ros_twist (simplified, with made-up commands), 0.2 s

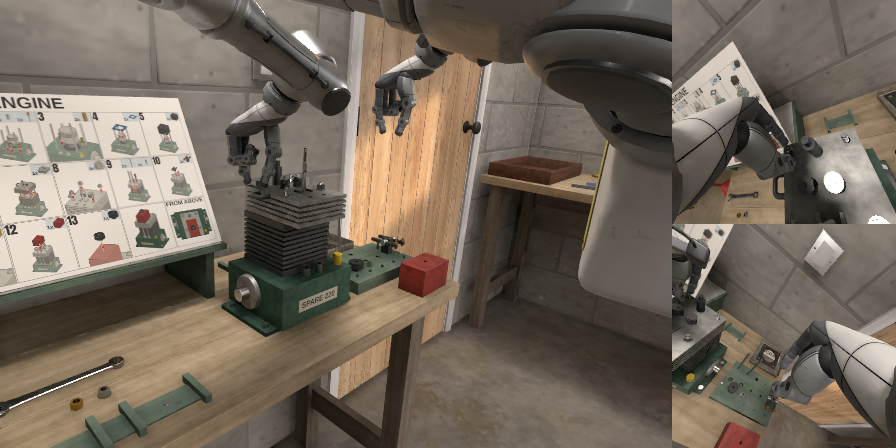R 591 -248 352, 0 0 -100, 100 0 0, 12, tips 15 31 134, 17 70 135, 7 47 80, -11 43 71. L 697 17 255, 0 -1 -100, -95 -31 1, 10, tips 15 -32 134, 16 -70 135, 7 -47 78, -11 -43 70. Base. Camera 42 512 422, 64 -71 -29, -73 -68 6

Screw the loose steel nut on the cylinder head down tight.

right_twist: {linear: {x: 0.000, y: 0.000, z: 0.000}, angular: {x: 0.00, y: 0.00, z: 0.00}}
right_gripper: {position: 0.012}
right_thumb: {thumb_x: 0.000, thumb_y: 0.000, thumb_z: 0.000}
right_index: {index_x: 0.000, index_y: 0.000, index_z: 0.000}
right_middle: {middle_x: 0.000, middle_y: 0.000, middle_z: 0.000}
right_ring: {ring_x: 0.000, ring_y: 0.000, ring_z: 0.000}
left_twist: {linear: {x: 0.000, y: 0.000, z: 0.000}, angular: {x: 0.01, y: 0.00, z: 1.81}}
left_gripper: {position: 0.009}
left_thumb: {thumb_x: 0.001, thumb_y: -0.008, thumb_z: 0.003}
left_index: {index_x: 0.000, index_y: 0.007, index_z: 0.001}
left_middle: {middle_x: 0.000, middle_y: 0.000, middle_z: 0.006}
left_ring: {ring_x: 0.000, ring_y: 0.000, ring_z: 0.005}
cmd_vel: {linear: {x: 0.000, y: 0.000}, angular: {z: 0.00}}
